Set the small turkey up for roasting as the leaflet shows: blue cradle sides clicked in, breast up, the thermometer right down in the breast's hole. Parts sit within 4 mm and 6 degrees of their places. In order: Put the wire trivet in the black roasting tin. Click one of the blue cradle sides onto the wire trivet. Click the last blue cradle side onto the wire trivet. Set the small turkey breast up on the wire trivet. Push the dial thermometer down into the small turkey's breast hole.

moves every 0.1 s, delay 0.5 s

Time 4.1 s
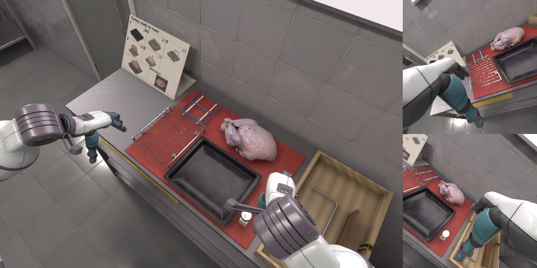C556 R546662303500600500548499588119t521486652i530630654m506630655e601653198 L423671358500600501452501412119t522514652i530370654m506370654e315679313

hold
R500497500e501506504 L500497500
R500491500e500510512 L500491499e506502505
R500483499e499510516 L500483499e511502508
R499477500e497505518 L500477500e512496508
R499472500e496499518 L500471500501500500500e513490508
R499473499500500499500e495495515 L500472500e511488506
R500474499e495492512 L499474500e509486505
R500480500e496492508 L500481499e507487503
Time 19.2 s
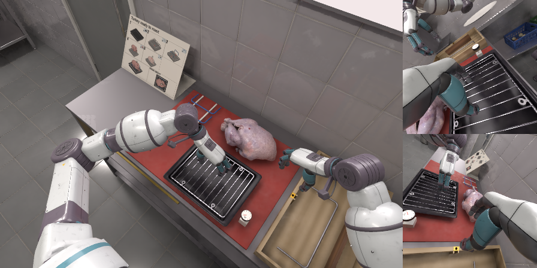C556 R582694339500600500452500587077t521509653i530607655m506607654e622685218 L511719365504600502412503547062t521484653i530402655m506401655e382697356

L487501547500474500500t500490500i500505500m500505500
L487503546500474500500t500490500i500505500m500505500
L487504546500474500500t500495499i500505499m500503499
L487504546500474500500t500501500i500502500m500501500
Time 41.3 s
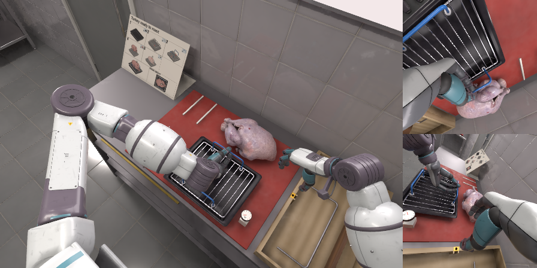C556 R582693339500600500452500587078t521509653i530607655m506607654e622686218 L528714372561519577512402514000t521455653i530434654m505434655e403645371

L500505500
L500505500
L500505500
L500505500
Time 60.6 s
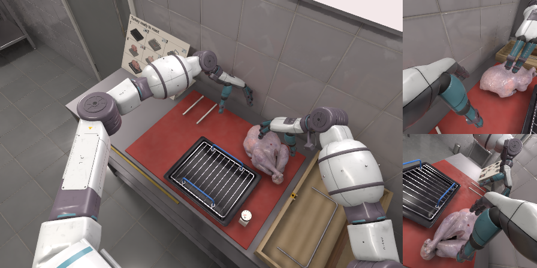C556 R577703377502600500431501573112t521487652i530620655m506619655e611669252 L541706428514591460406500467119t521514652i530373654m505370655e419655374

R506503485502533506500t500505500
R507504485502533506500t500505500
R507504485502533505500t500504500i500498500m500498500
R506504485502534505500t500513501i500492500m500495500e504502489 L501500500
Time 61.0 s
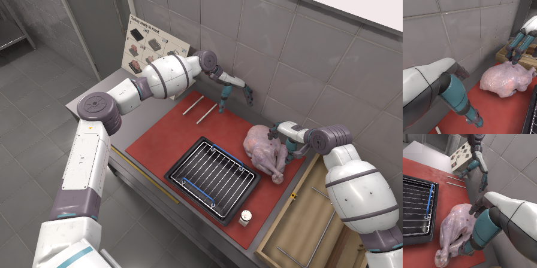C556 R579701372495600504475495597090t521500653i530609655m506610654e619668237 L541706428514591460406500467119t521514652i530373654m505370655e419655374

R506505485501534505500t500502500i499500500m500501500 L505502498
R505506485501533505500i500502500m500502500 L511505494
R505508486500533505500 L523510489500500499500e513502501
R506511487500534505500 L533515484e519504501
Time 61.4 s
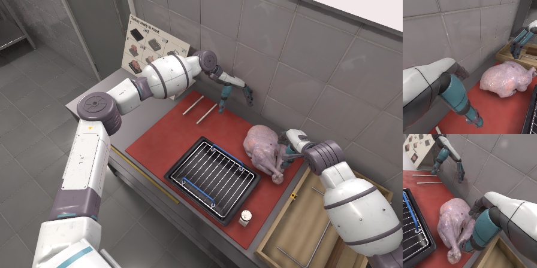C556 R581702366489599511524492597080t521507653i530607655m506607654e622670228 L541706428514591460406500467119t521514652i530373654m505370655e419655374

R505515488500533504500 L537517481e522506501
R504519489500530504500 L534518482500501500500e522507500
R502515493500523503500 L525511488
R501510496499515501500 L515505493500500499500
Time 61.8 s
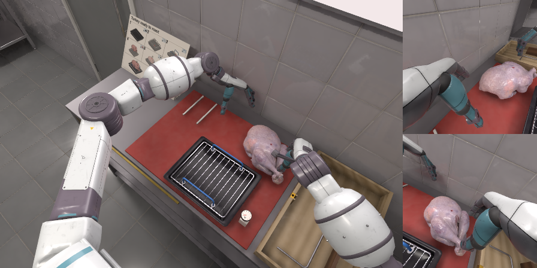C556 R584705359488597519567494574077t521509653i530607655m506607654e623672226 L546708425514591460406500467119t521514652i530373654m505370655e422656374

R499506498498507500500 L506502497
L501501499
hold
hold
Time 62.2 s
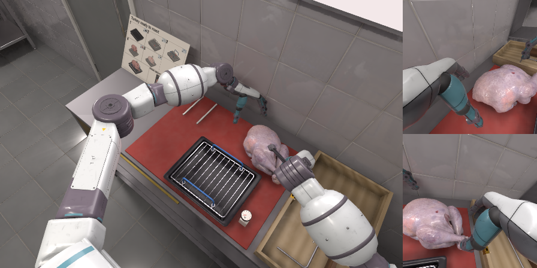C556 R586710355491596526592498539078t521509653i530607655m506607654e620677230 L560714418514590460405500468119t521514652i530373654m505370655e431658374

hold
hold
hold
hold
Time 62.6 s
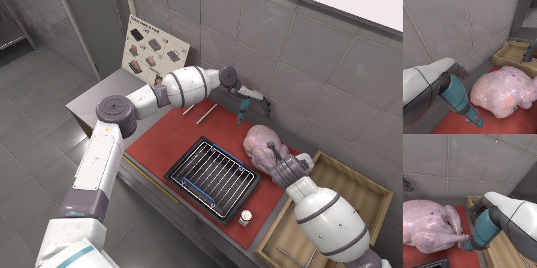C556 R586712355492596525594499533078t521509653i530607655m506607654e619678232 L561715418515590460405501468119t521514652i530373654m505370655e431659374

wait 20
R499507500500502500500 L503506497500501500500
R497514499500504500500 L507512494500503500500
R494524499500506500500e495510507 L513522489499505500500
R493529500499507500500e493512509 L515527487499506500500
R494531502499506500500e492515509 L513530486500505500500
R496527504e494514505 L509526488500504500500
R497521504500501500500e495510504 L505522489
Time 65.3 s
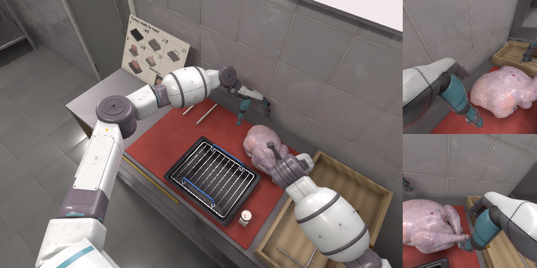C556 R585714355493596525595499532078t521509653i530607655m506607654e619680232 L562716417514590460405501469119t521514652i530373654m505370655e433661374

R498516504t500502500i500499500m500498500e496508503 L503517491t500497501i501500500m500503500
R499511503t500503500m500499500e498505502 L501511495i500501500
R500507501t501514500i500492500m500496500 L500509496
Rt500502500i500498500m500498500 Li501502501
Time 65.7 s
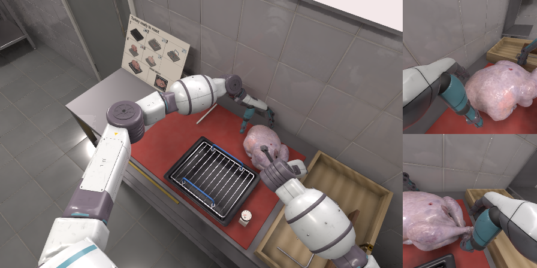C556 R583725355495597525597499523078t521509653i530607655m506607654e616685235 L567727411511590458403501476119t521514652i530373654m505370655e439667373

Rt500508500i500495500m500496500 L499503497t501498501
Rt501516498i500492499m500495499 Lt501496501i501500500m500503500
R501500500t502527496i500484498m500491498 Lm500504500
Rt503531495i499482498m500491499 Lt501500500m500504500
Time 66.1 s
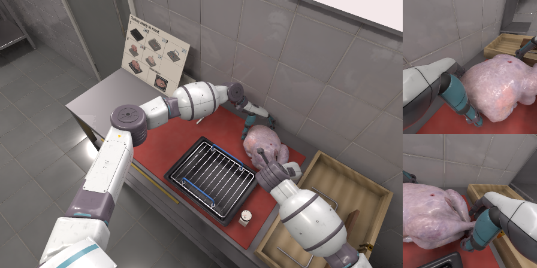C556 R582732357495597525597500523075t521511653i530606655m506606654e615688236 L568733409511590457403501477119t521513652i529372654m505372655e439670373

Rt504533494i499477497m500489499 Lm500505500
Rt504532493i500475496m500492499
Rt505532493i500473496m500493499 Lm500505500
Lm500505500
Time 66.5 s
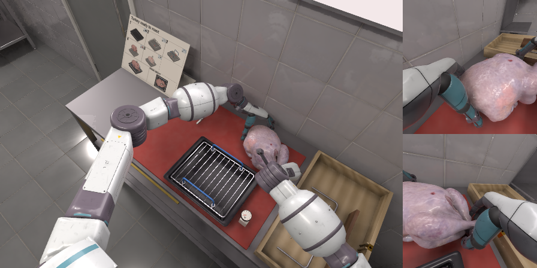C556 R582732357495597525597499523063t521517653i530601655m506601654e615688236 L568734409511590457403501477119t520514651i529371654m505374655e439670373

Lm500505500
Lm500505500
Lm500505500
Lm500505500
